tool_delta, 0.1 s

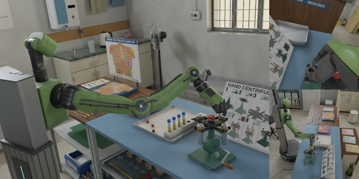R 352 573 1180, 31 94 13, 40 -1 -92, 11, tips 15 27 124, 15 62 126, 7 45 63, -10 42 56. Base. Camera 791, -3 33 94, 100 10 0

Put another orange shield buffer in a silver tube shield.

R500500500500500500503t500500500i499504500m500499505r500498506
